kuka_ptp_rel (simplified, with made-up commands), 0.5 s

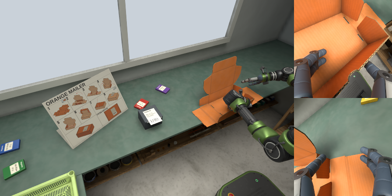R joints 19 6 85 74 -78 57, 624 -221 875, 65 32 -69, 0 -91 -42, 85, tips 0 -52 146, 12 51 147, -12 51 147. L joints -11 1 91 60 -90 52, 492 -15 833, 34 -48 -81, -64 -75 18, 81, tips 0 49 145, 12 -49 147, -12 -49 145. Torso joints 656. Base. Camera 7 896 1685, 66 -31 -68, -43 -90 0

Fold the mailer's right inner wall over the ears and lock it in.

R: PTP_REL {A1 -2.22, A2 2.66, A3 -7.33, A4 0.09, A5 1.80, A6 -4.44}
R: GRIP(85.6)
L: PTP_REL {A1 -0.01, A2 -0.05, A3 0.07, A4 -0.01, A5 0.01, A6 0.02}
L: GRIP(81.2)
